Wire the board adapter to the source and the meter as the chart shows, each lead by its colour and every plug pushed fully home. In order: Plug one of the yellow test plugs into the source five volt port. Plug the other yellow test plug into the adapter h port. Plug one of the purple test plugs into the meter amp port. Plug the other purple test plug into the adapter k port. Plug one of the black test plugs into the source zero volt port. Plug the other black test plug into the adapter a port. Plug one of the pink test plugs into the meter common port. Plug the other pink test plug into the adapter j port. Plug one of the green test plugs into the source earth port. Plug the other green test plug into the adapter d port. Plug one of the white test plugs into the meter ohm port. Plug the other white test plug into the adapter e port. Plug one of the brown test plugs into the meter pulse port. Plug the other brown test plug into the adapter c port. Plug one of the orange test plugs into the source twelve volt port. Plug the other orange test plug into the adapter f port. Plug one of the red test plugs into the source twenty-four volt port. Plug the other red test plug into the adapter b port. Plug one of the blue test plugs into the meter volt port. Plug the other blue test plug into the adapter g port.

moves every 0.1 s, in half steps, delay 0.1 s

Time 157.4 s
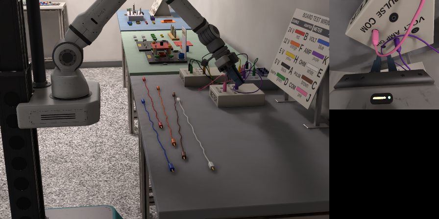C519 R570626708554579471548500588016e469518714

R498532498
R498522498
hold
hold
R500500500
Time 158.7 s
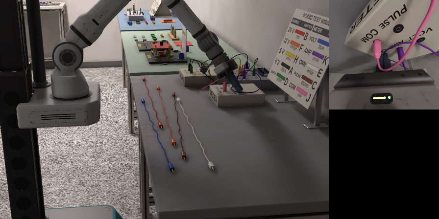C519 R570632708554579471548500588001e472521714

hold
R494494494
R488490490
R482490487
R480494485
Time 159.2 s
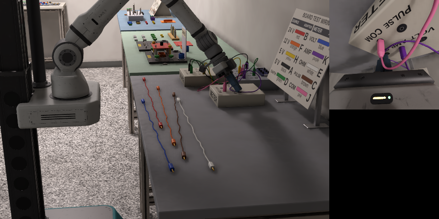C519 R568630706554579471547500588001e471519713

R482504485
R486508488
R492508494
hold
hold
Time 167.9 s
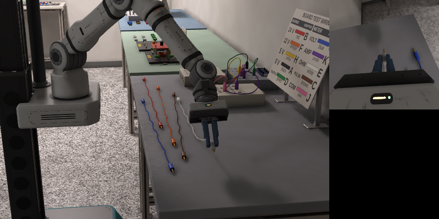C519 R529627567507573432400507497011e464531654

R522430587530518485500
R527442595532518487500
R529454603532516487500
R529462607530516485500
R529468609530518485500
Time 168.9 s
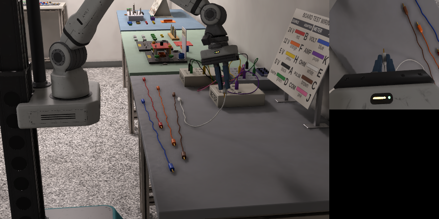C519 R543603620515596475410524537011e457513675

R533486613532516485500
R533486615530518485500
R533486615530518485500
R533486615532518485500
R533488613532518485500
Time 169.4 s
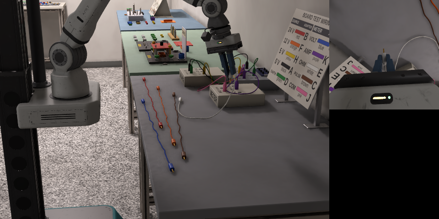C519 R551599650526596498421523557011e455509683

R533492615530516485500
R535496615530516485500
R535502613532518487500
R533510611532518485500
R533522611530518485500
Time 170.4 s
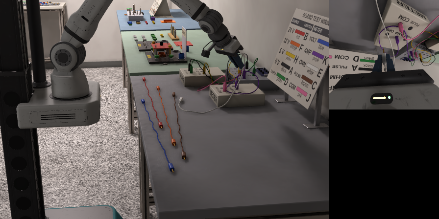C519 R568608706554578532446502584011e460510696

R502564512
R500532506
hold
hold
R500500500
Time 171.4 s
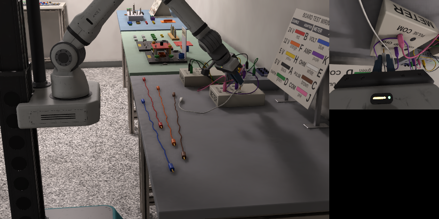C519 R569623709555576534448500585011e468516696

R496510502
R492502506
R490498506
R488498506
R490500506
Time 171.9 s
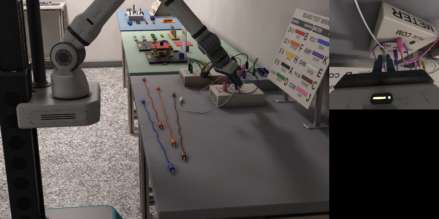C519 R568625710555576534448500585011e468517697

R490500508
R490500508
R492498506
R502498498
R512496490
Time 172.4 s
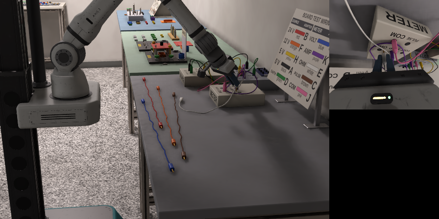C519 R565625712555576534448500585011e467515697

R516496488
R512496490
R508498494
hold
hold
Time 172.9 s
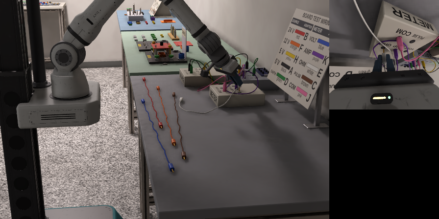C519 R568624709555576534448500585011e468517696

hold
hold
R500500500502500496500
R500500500504500494500
R500500500504500496500
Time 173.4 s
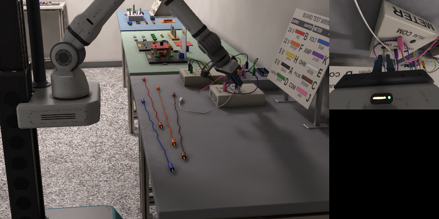C519 R568625709556576534448500585011e468517696

R500502500
R500506500
R500508500
R500508500
R500510500
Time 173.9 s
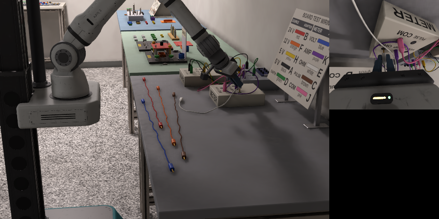C519 R568626709557574535448500585011e469517696

hold
R500504500
hold
hold
R500494500
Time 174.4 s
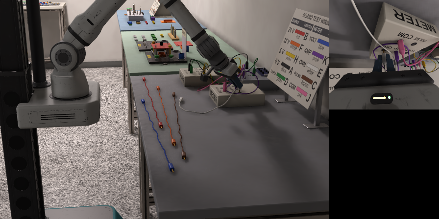C519 R568627709557574535448500585011e469518696

R500488500
R500484500
R498484502
R492488508
R482490513
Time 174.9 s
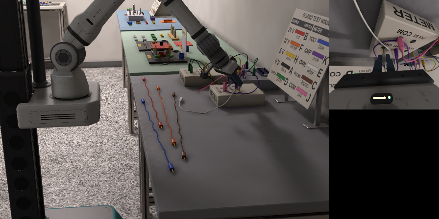C519 R568624709557574535448500585011e468516696

R478494513
R482500511
R490510506
R498516502
R506510496
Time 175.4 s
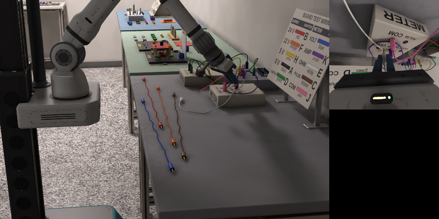C519 R564624712557574535448500585011e465514697

R510502492
R512500492
R512500492
R512500492
R512500492
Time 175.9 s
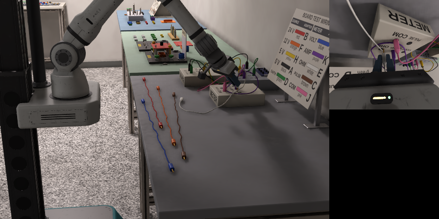C519 R567625710557574535448500585011e467516696

R512500494
R512500494
R512498492
R512498492
R512500492
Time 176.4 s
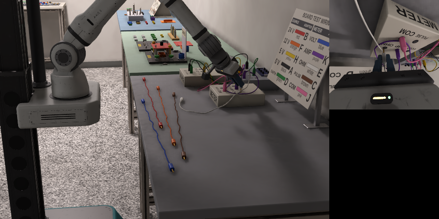C519 R570625708557574535448500585011e469518695

R510500494
R498498500
R486496506
R482494511
R486496510
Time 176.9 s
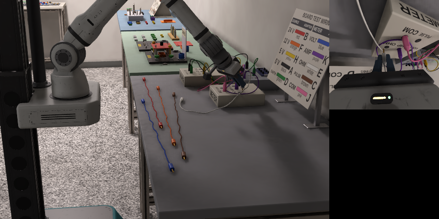C519 R570625708557574535448500585011e469518695

R492498506
hold
hold
hold
hold
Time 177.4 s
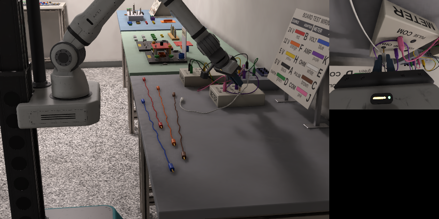C519 R569624709557574535448500585011e468517696

R500502500
R500504500
R500506500
R498508500
R498510500
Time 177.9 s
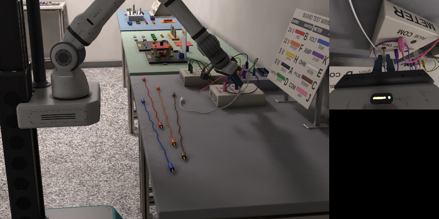C519 R569625709557574535448500585011e468517696

R500510500
hold
hold
hold
R500512502
R500520502
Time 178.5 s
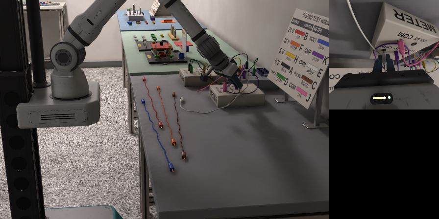C519 R568627709557574535448500585011e469518696

R500526500
R500526500
R500528500
R500530500
hold
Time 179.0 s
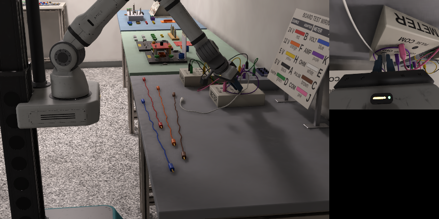C519 R569630709558573536448500585012e471520695

hold
R500514500
R500504500
R500500500
R500496500
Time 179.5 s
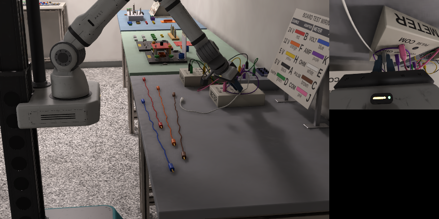C519 R569630709558573536448500585011e471520695

hold
R498494500
hold
hold
R498498500500500498510
R498500500500500498509
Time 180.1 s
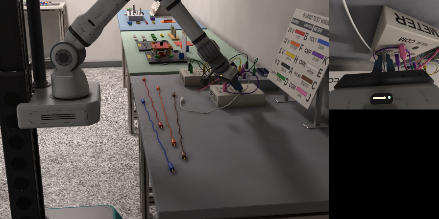C519 R569630709557574535448500585011e471519695

hold
hold
hold
hold
hold
R496472498502500502500
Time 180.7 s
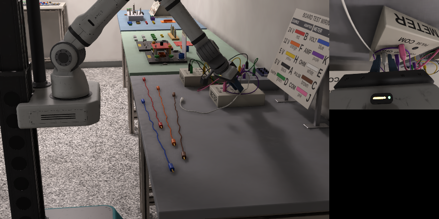C519 R568630709558574535448500585020e471519695

R492446496504502502500
R490440494512510508500
R490452496520516513500
R492458498525520517500
R490456500525522519500
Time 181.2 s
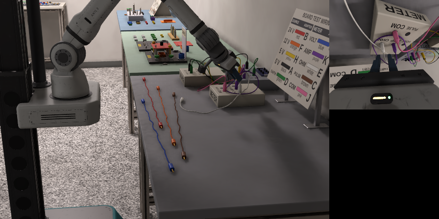C519 R566618708555574538456487589020e465514695

R488456500525522519500
R486458498527522519500
R482460499525520519500
R478460501525520521500
R476464501525522521500
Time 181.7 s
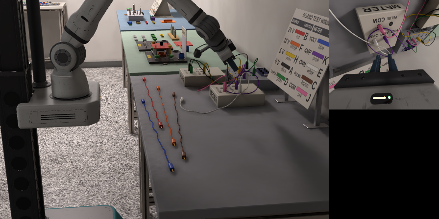C519 R562607708550574544479461590020e459510694

R474466501523522521500
R468470503523520521500
R464472503523520521500
R462480503523520523500
R460484505523520523500
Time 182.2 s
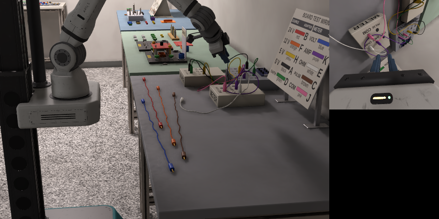C519 R554599709544574551506441581020e452506694

R458492507521520523500
R456498507521520523500
R456504507521520525500
R456506505519520525500
R456510505519520525500
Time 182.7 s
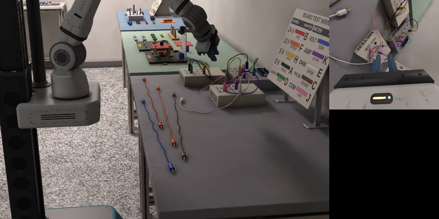C519 R543598710538573557535432564020e446503694

R458514507519520525500
R460516509519520527500
R460516509517520528500
R460518507517520528500
R462518507517520528500
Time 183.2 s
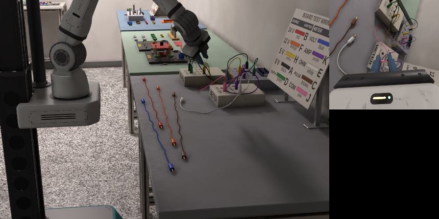C519 R532601712532572562562435544020e443501693

R464522507517520528500
R464522509517520528500
R464524509515518530500
R466526509515518530500
R470528509515518530500
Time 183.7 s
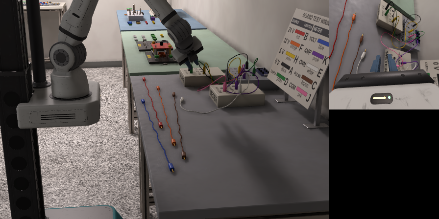C519 R522607714525570567584450521020e443501692

R470530509515518530500
R474530509513518530500
R478534509513520530500
R480536509513518530500
R484536508511518532500
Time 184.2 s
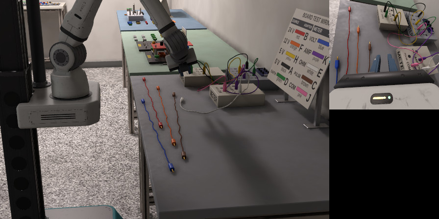C519 R515616717518567572596474500020e448504690

R488536508511518532500
R490538510511516530500
R496538508507512522500
R500536508504508512500
R500522504
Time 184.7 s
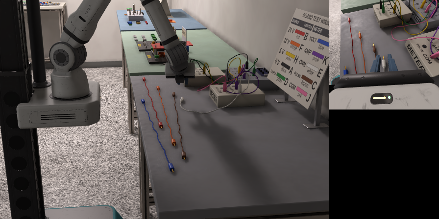C519 R513626719512565575599499485020e456509688

R498508500500500502500
hold
R500498502
R500502500
R498520500
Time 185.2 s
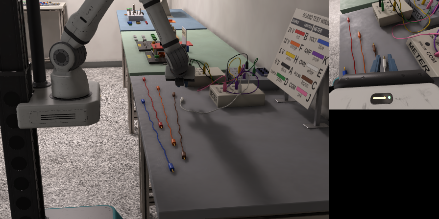C519 R513628719511564576599500485020e459511688

R498540502
R498556502
R496560502500498500500
R498548502
R500534500
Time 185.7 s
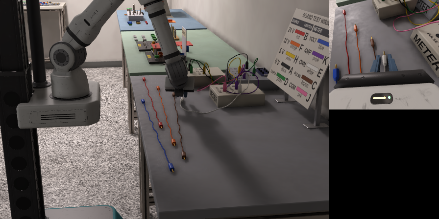C519 R512640720511564576599500486020e466517685

R500518500
hold
hold
hold
R498500500500500500480
hold
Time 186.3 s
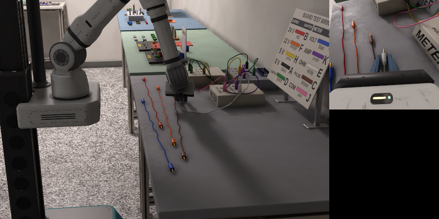C519 R512643720511564576599500486020e470520685

hold
hold
hold
hold
hold
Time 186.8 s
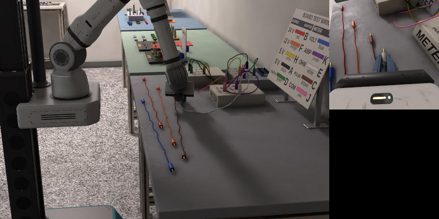C519 R512643720511564576599500486013e470520685

hold
R502476500496496496500
R502450500490492492500
R504434502484486486500
R508432504480480485500
R518432505475478483500
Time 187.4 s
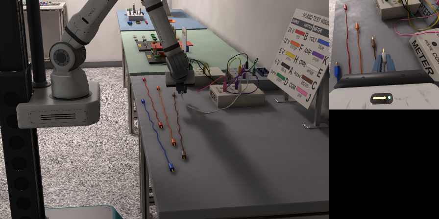C519 R513633720510570571599492494013e462513688

R524432511473478481500
R530436515473478481500
R539442519475478481500
R545448523475478481500
R549452525475478481500
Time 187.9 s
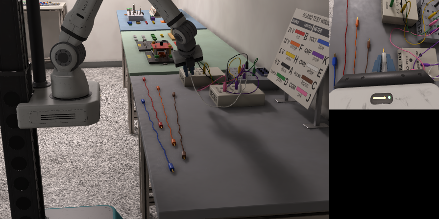C519 R521616724511583555595476518013e449503698

R553456527475480481500
R555462528475480481500
R557466532475478481500
R561470532475478481500
R563474532475478481500
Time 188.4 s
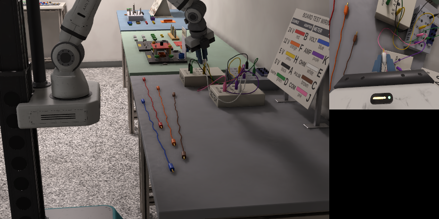C519 R535606732517591537584467543013e446502705

R563476532475480481500
R563478534473480481500
R565482534473478481500
R567484536475478481500
R567486536475478481500
